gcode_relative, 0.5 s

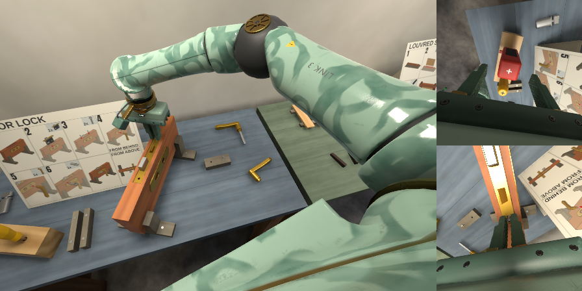R 540 -41 210, 0 1 -100, 60 80 1, 8. L 510 468 253, 1 0 -100, 85 -53 1, 75. Base. Camera 106 -34 674, 53 -28 -80, -46 -89 0

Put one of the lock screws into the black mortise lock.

T1 G91 G1 X0.6 Y-0.3 Z-0.2 A-0.1 B0.0 C-0.1 S19.9
